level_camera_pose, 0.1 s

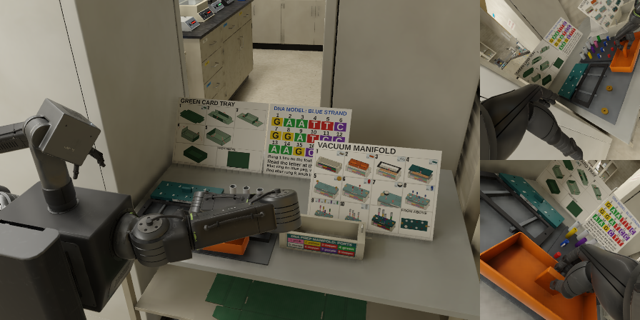R -128 913 1107, -1 100 0, 28 0 96, 6, tips 13 29 104, 21 47 105, 5 47 105, -8 34 51, -16 29 50. L -524 707 1187, 0 100 0, -67 0 -74, 81, tips 13 10 103, 18 -89 104, 3 -90 105, -11 -90 102, -24 -88 86. Base. Camera 1780, -2 50 86, 100 4 0
R468728527499600500528500596006t500500500i500500500m500500500r500500500l500500500 L369677547500600500433500426081t500500500i500500500m500500500r500500500l500500500 B500500500

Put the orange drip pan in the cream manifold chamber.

R468721527499600500528501596000t506538476i495479489m499481488l501500500
